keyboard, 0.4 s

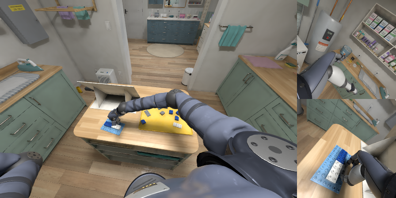R -250 674 384, 1 100 -1, -95 1 30, 16, tips 15 24 124, 15 65 125, 7 45 63, -10 42 56, -22 42 51. L -657 135 41, -66 29 69, 71 -4 70, 96, tips 15 12 123, 21 -106 124, 4 -106 125, -13 -107 122, -28 -104 102. Base. Head -23 47. Camera 705, 0 74 68, 100 0 0

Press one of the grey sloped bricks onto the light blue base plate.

R> d1 f10 x15
